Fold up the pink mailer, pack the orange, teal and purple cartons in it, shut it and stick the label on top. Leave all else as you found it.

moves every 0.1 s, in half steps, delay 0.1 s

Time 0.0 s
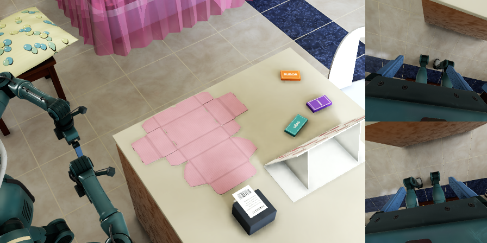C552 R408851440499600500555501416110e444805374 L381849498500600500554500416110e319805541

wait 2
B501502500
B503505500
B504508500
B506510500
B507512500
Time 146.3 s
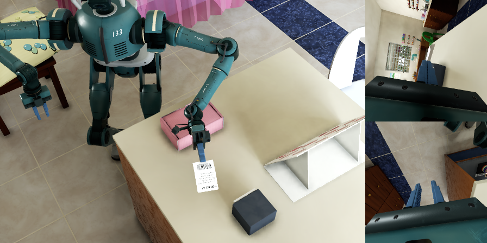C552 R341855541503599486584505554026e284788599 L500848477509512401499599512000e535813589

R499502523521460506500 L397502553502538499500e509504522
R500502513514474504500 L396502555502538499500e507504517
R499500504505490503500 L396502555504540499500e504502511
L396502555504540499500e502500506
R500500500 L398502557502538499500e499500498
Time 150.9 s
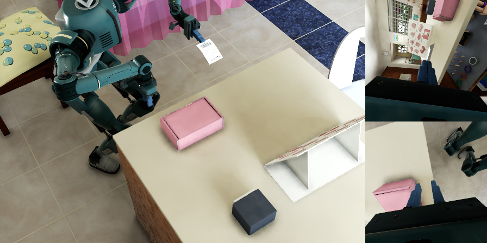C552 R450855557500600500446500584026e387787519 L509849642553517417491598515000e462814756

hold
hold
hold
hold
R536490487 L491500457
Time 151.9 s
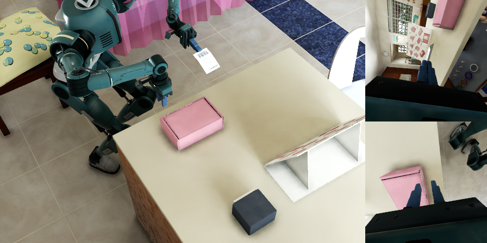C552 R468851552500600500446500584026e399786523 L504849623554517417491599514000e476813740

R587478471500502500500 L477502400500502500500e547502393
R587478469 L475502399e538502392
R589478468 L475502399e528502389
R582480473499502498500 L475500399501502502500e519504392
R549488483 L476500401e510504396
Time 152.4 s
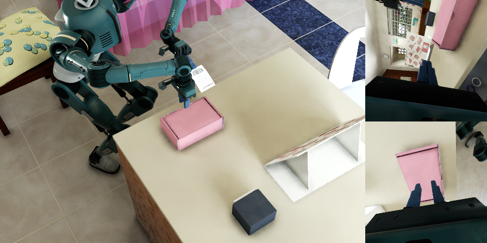C552 R491845543499600500447499585026e417786534 L497850596553517417491599515000e488813710

L476500401500502500500e501506395
R501500497 L475500399e494508399
L476502401e486512402
L475500399e481508403
L478502408500502500500e478506417
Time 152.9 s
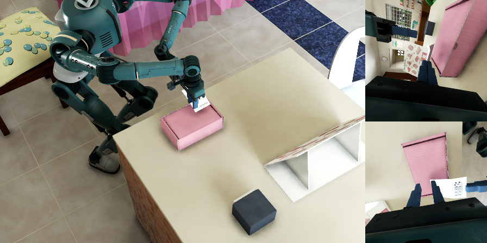C552 R498844541500600500448500585026e422787538 L490850569552517416491598515000e487815682

Re500504500 L487502443
L496498480
hold
hold
hold
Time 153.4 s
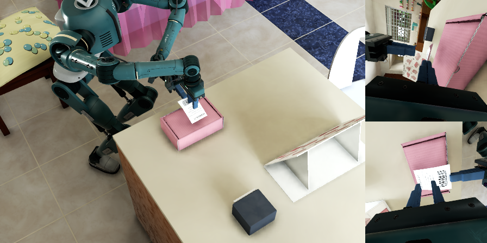C552 R498844541500600500448500586026e422787537 L487850556551517416491598515000e484815670

hold
R500498500 L500498500
R502498499 L502498499
hold
R500500500
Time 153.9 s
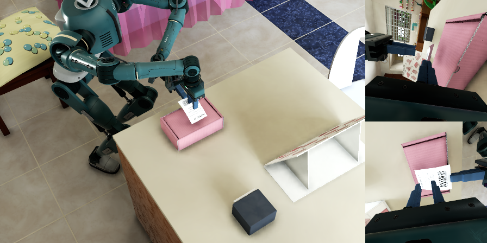C552 R498844541500600500448500586026e422787538 L487850556551517416491598515000e484815670

hold
hold
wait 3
R500514500 L494516500
R502528499 L489532499
R501534497 L487540498500502500500
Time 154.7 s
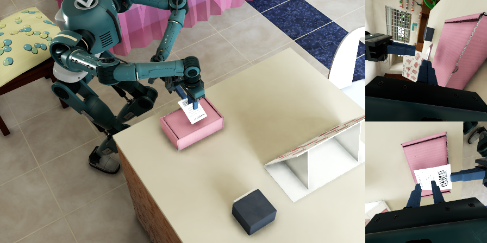C552 R498846541500600500448500586026e422788537 L487852556551517416491598515000e484816670

R501534497500502500500 L489538499
R500534500 L493536498
R502534499 L499530498
R501534497 L501526497
R501536497 L503524495
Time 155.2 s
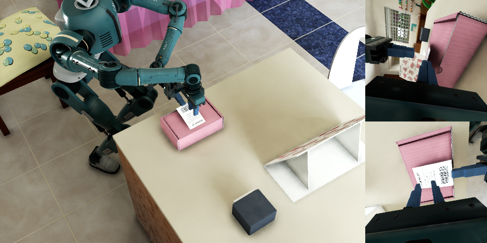C552 R498855540500600500449500586026e423792536 L485861556550517415491599515000e482824668

R500550500 L501514496
R500564500
R500554500
R500532500
R500520500
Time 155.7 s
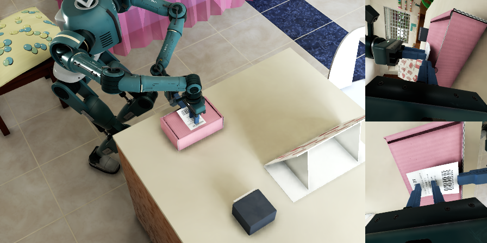C552 R498867540500600500449500586026e424798535 L485864555550517415491598515000e482826668

R499522498 L498498501500500500510
L498498501500500500509
hold
hold
L497500503
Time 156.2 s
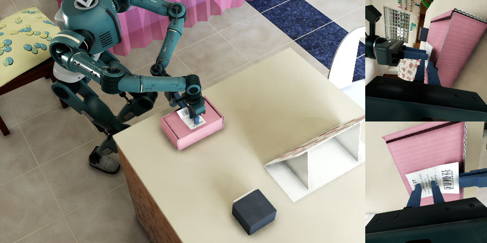C552 R498868540501600499449501586026e424798535 L485864555550518415491598515009e482826668

L489498518
R499518498 L482496535
R499504498 L474492546
R497490503 L471490549500500500517e514484531
R482484529e488476495 L472484546503500503500e513476527
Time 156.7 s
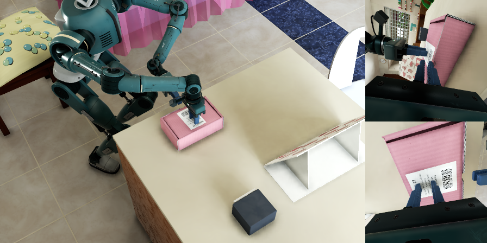C552 R498868540500600499449501586026e424798535 L480862563550518415491598515009e483826672

R467486554 L475476541508500504500
R468500552 L476472539510500505500
R480516531 L476476537511500507500
R493522513501502502500 L478476536511500507500
R497522503 L478474536511500507540
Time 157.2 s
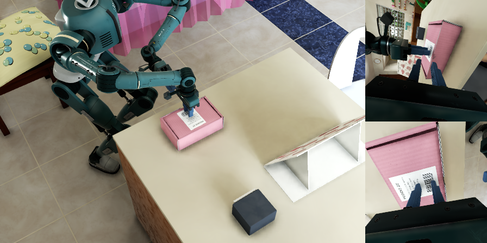C552 R492868550500600500449500586026e421794533 L474856575549526417486596523026e486818679

R500518500 L484474528510500505540
R500514500 L490478516508500506539e499462504
R500500500 L493478511508500506500e499464504
R497480499503500501540 L493478513508500506500e497468505
R492446494503500501540 L494478514508500504500
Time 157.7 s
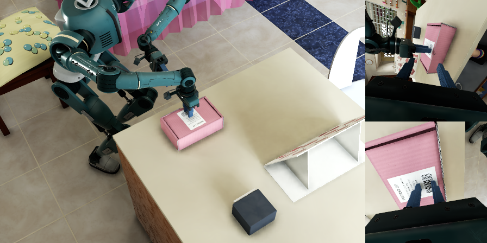C552 R492867550500600500450500586030e421794533 L470849581547537420481593532067e487807683

R484420488500500500539 L492476513508500504500
R467424475 L494484506
R450442459
R438454450
R436462449 L500500500
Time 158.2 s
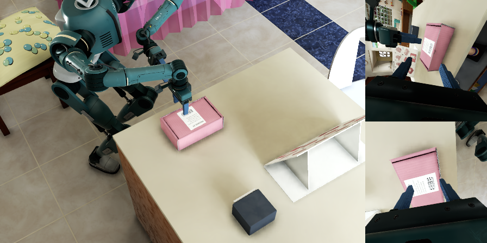C552 R482850542500600500450500586069e408787527 L469846583546540421479591535070e487803684

R433466447e427488468
R431468446e428492472
R432468448e429498474
R437470452
R461480468
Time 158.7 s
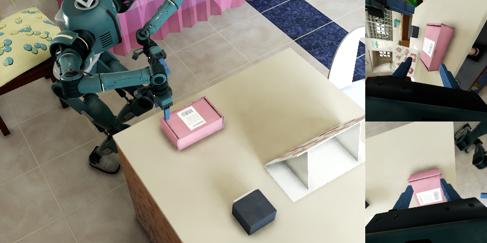C552 R465841530500600500450500586069e392785521 L469846583546540421479591535070e487803685

hold
hold
hold
hold
R500500500500498500500
hold
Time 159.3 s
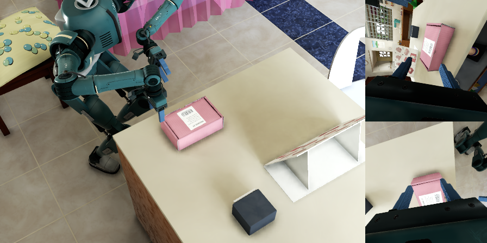C552 R462840527500600500450500586069e387786519 L469846583547540421479591535070e487803684

R500500500500500500500
hold
hold
hold
hold
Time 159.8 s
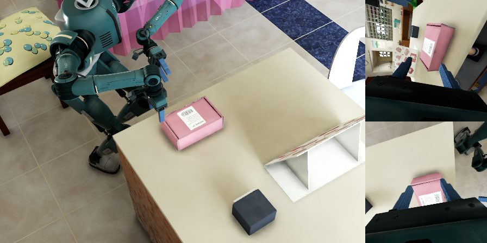C552 R462840527500600500449500586069e387786519 L469846583546540421479591535070e487803684

hold
hold
hold
hold
hold
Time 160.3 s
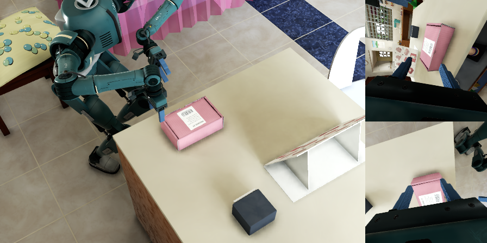C552 R462840527500600500449500586069e387786519 L469846583546540421479591535070e487803684

done
